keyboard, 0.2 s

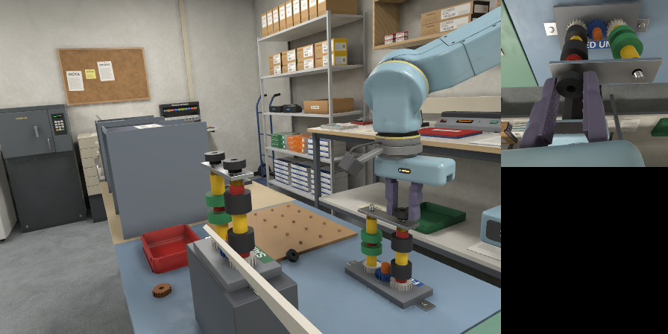R 219 198 509, 0 100 0, -60 0 80, 24. Camera 344, -2 22 98, 100 8 0

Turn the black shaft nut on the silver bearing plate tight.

> d2 w1 e12 x6
